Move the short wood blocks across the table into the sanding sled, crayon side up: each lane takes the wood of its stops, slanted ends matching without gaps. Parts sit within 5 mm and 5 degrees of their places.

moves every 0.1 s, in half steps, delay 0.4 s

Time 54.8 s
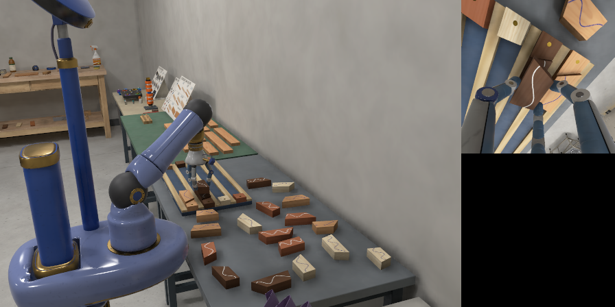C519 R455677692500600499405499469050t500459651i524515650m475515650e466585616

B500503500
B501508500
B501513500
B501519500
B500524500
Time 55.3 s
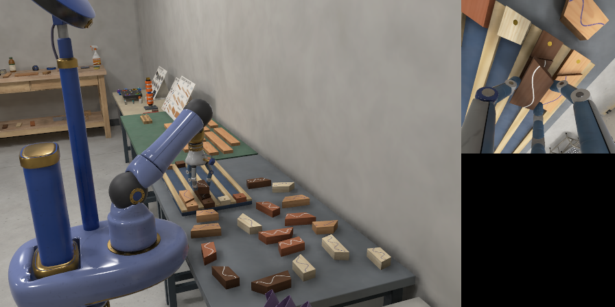C519 R455677692500600500405500469050t500459651i524515650m475515650e467585616

B501529501
B501534501
B501538501
B501542501
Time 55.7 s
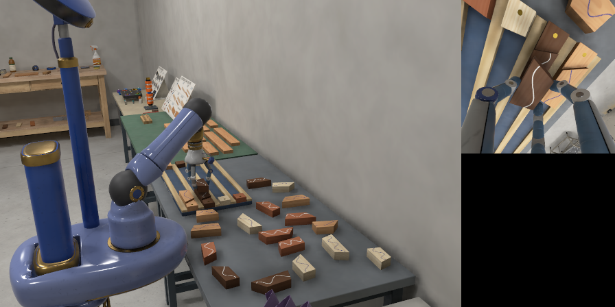C519 R454677696499600500405500469050t500459651i524515650m475515650e465585621

B501545501
B501547501
B502548501
B502550501
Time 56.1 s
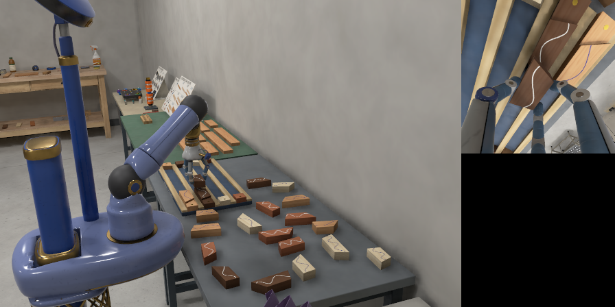C519 R450677710500600500405500469050t500459651i524515650m475515650e461585635

B501551501
B501550501
B502549501
B502548501
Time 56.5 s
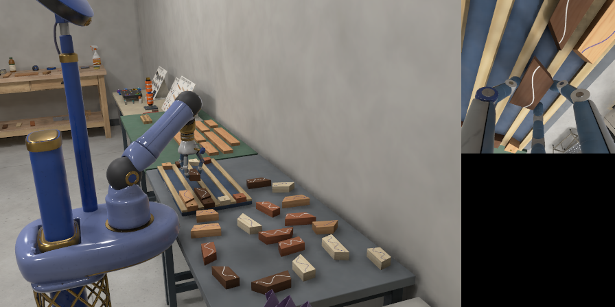C519 R443676729500600500405500468050t500459651i524515650m475515650e455585654

B501546502
B501542501
B501539501
B501535501
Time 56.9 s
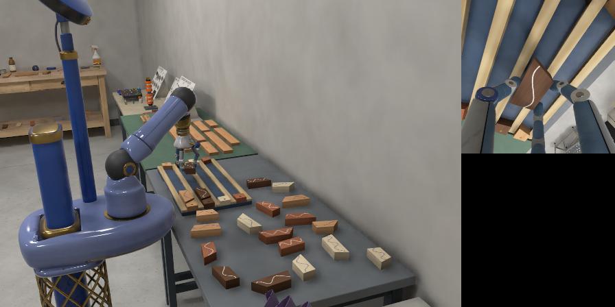C519 R436676750500600500405500468050t500459651i524515650m475515650e449585675

B501531501
B501526501
R500498498 B501521500
B500515500
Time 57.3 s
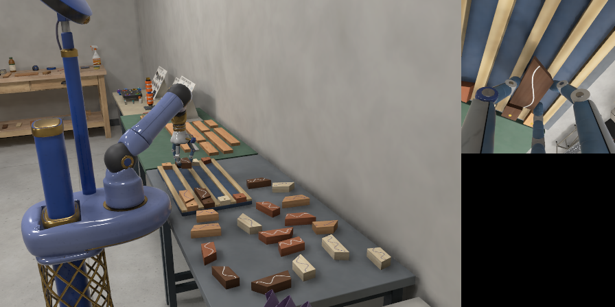C519 R431677768500600500405500468050t500459651i524515650m475515650e443585693

B500510500
hold
hold
hold
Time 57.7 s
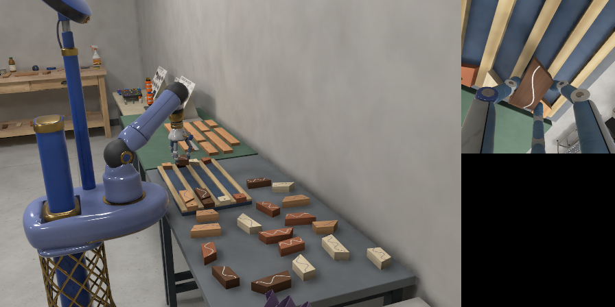C519 R427677779500600500405500467050t500459651i524515650m475515650e439585704

hold
hold
hold
R503502495
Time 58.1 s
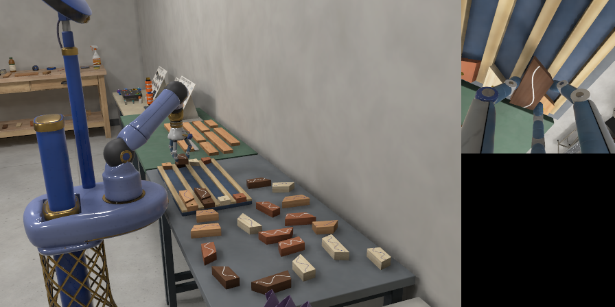C519 R426677782500600500405500467050t500459651i524515650m475515650e438585706

R506506491
R506510493
R502514499
R500524500
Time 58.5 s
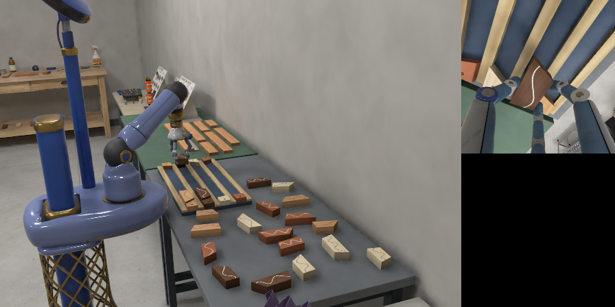C519 R426676782500600500405500467050t500459651i524515650m475515650e438585706

R500532500
R500524500
hold
hold
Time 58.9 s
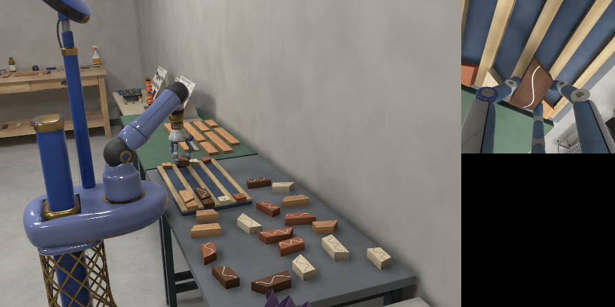C519 R427679780500600500405500467050t500459651i524515650m475515650e439585706

hold
hold
R498502501
R497508503
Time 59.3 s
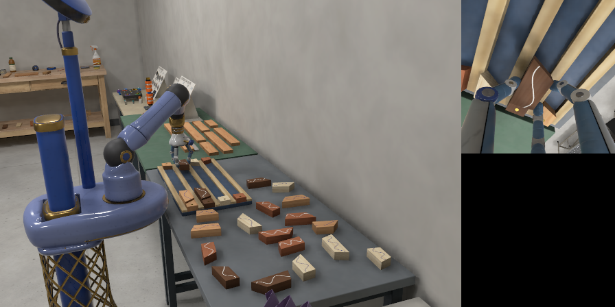C519 R427684781500600500405500467050t500459651i524515650m475515650e440587707

R500514502
R499512504
R499510506500498500500
R499506504
R500506502
hold
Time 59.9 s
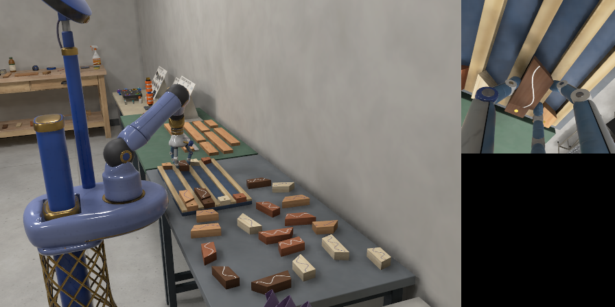C519 R427685781500600500405500467050t500459651i524515650m475515650e440588708

hold
hold
Rt500503500i499498500m501498500
Rt500501500i499500500m500500501
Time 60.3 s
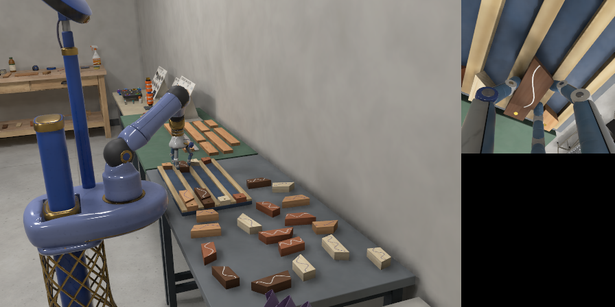C519 R427687782500600500406500467050t500459651i524515650m476515650e440590709

Rt500499500i501501500m499500500
R500498502t500498500i502501500m498501500
R502492500t500498499i503501499m497501499
R502484500t500497499i503501499m496501499
R502476500t500499498i507503498m493503498
R502472499500502500500t500499497i508504498m492504498
R505470487500510500500t500496497i510505498m490506498
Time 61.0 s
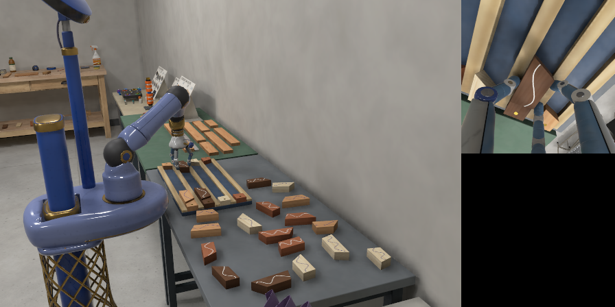C519 R426687782500600500406500467053t500456651i526516651m475516650e440590709

R512470474500520500500t500498498i508504498
R524476452500538500500t500501499i505502499m495502499
R533486430498558500500t500503499i502501499
R543490409498572500500
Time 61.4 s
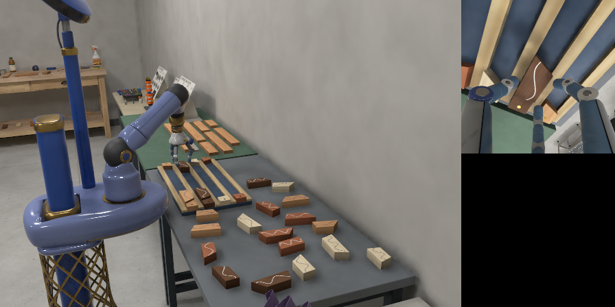C519 R427682782500600500405500468064t500455648i532519648m468519648e439587708

R547492398500582500500
R549496392500586502500t500501500m501500500
R547498390498586501500
R545498390498586501500
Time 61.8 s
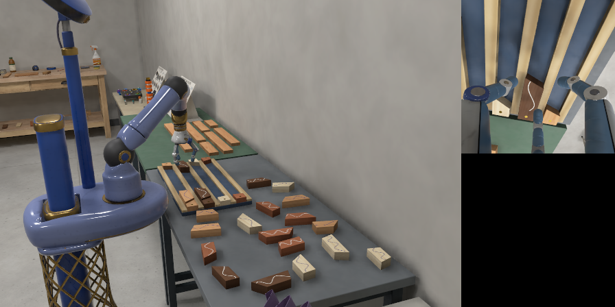C519 R432678772500600500400500494073t500454647i538522647m462522647e440579699

R543498389498588501500
R543500391500586500500e477464441
R543500391500586500500e474468444
R542500387498586501500
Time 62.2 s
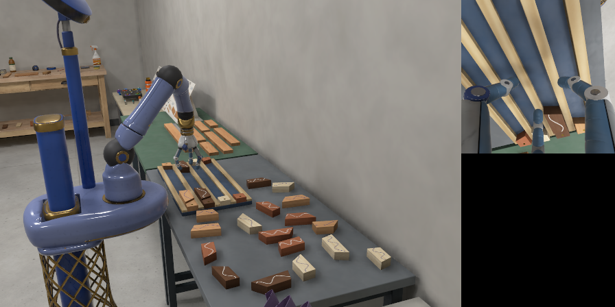C519 R443677747500600501420500560072t500456646i538522647m462522647e437566684

R539500388498586501500
R537498392498586500500
R536498387498586500500
R534500385498586501500
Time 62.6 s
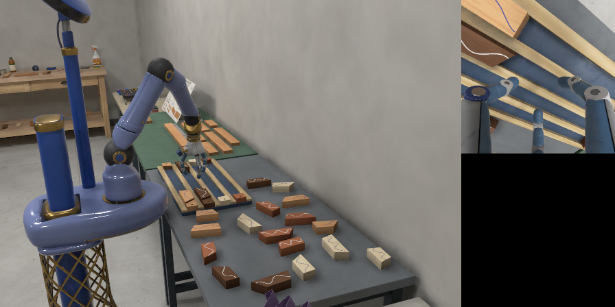C519 R452677723500600501474499596072t500456646i538522647m462522647e431557671

R534500387498586501500
R533500389498584500500
R530500386498586500500
R528502385498586500500
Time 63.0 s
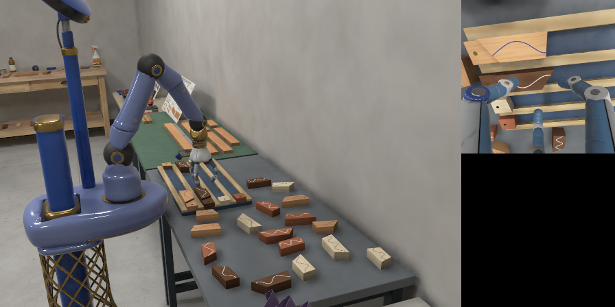C519 R460677699500600501537499593072t500456646i538522647m462522647e424552662

R528502385498586500500
R526502385498586500500
R525502387498584500500
R524504384498586500500
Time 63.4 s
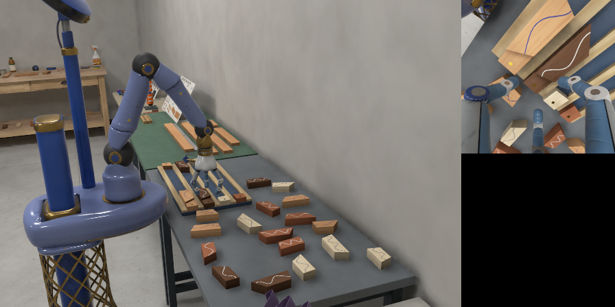C519 R466677678500600501581500559072t500456646i538522647m462522647e421551656

R522504386498584500500
R520504385498584500500
R520504383498586500500
R518504383498586500500
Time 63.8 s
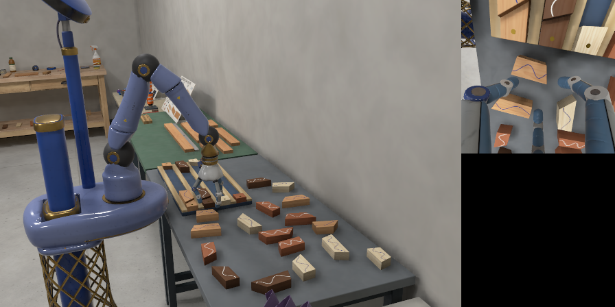C519 R472678653500600501600500498072t500456646i538522647m462522647e422551650

R516504384498584500500
R514504384498584500500e528524461
R514504384498586500500e530528460
R512504383498586500500e532532462
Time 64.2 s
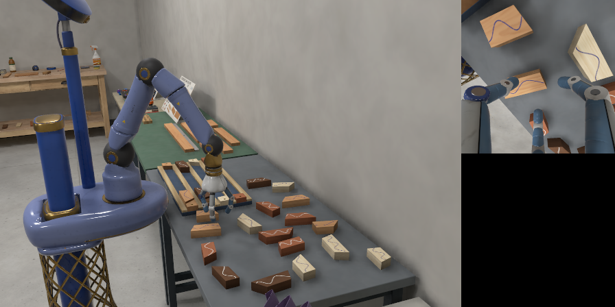C519 R477679625500600501573501432072t500456646i538522647m462522647e427554643

R509504385498586500500e534534463
R509504385498584500500e534538461
R508504383498586500500e535544457
R508504383498586500500e533548457
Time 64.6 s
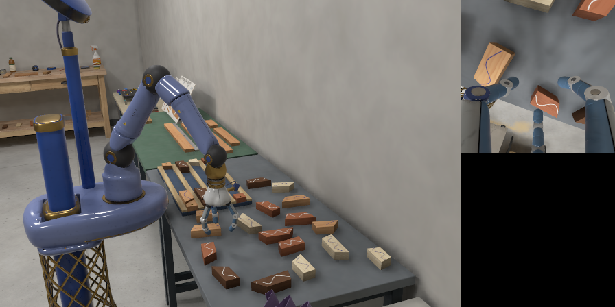C519 R480680600500600501517501401072t500456646i538522647m462522647e433559635

R505502386498584500500e530552454
R504502400498574500500
R501500418496560499500
R502500443496542499500
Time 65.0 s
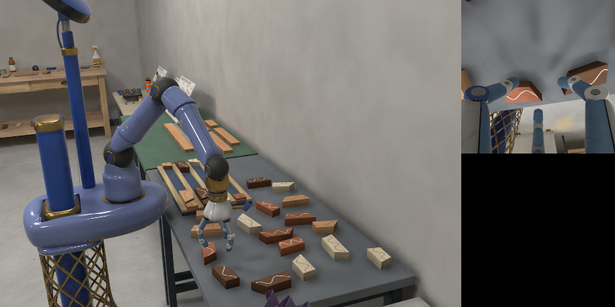C519 R482681575500600501454501411072t500456646i538522647m462522647e441568626

R502500466498526500500
R500500484
hold
hold
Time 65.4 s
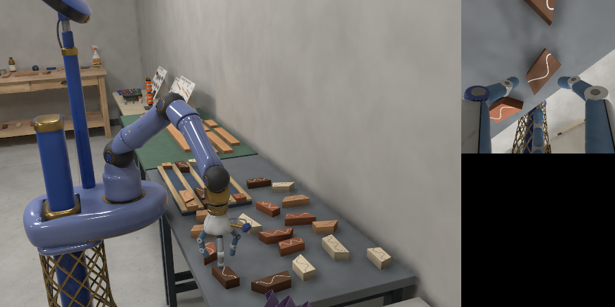C519 R483681554500600501416500445072t500456646i539522647m462522647e446579616

R501498502500500500500
hold
R500500500
hold
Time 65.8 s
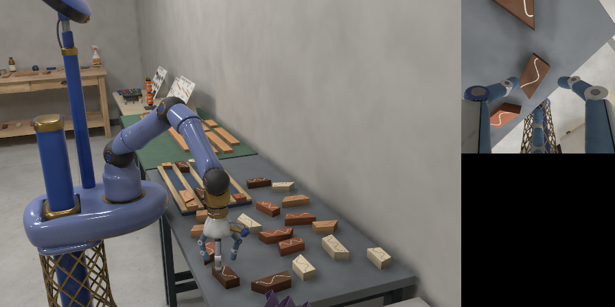C519 R483681551500600500412500452072t500456646i539522647m462522647e447582614

hold
hold
R500500502
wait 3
R503520503499500498500
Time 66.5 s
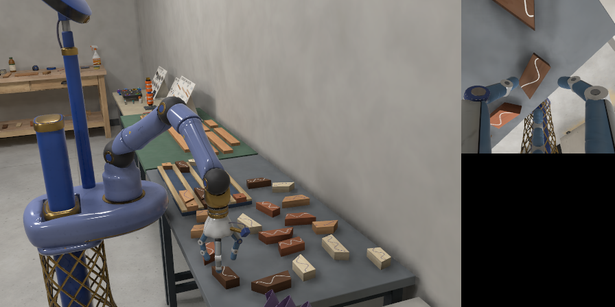C519 R483681551500600500412500452072t500456646i539522647m462522647e447582614

R507542504
R507546504
R502540500500498500500
R500528500
R500518500
